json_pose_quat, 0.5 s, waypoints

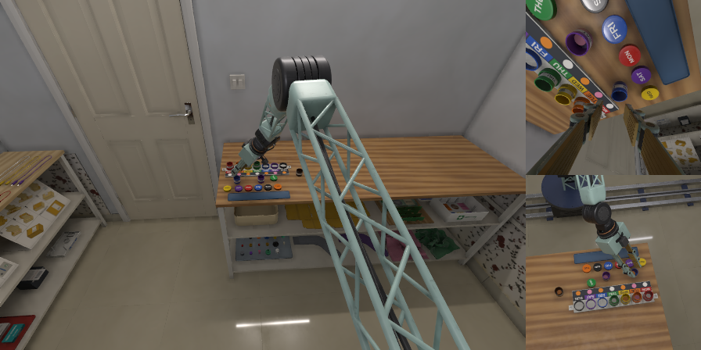R 1100 274 89, 38 44 -81, -76 65 -1, 46. Camera 65 205 870, 78 -5 -62, -6 -100 0
{"arm": {"position": [1.100, 0.274, 0.089], "rotation": [0.279, -0.400, 0.864, 0.124], "gripper": 0.046}}

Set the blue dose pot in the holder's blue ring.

{"arm": {"position": [1.092, 0.281, 0.078], "rotation": [0.271, -0.402, 0.865, 0.129]}}
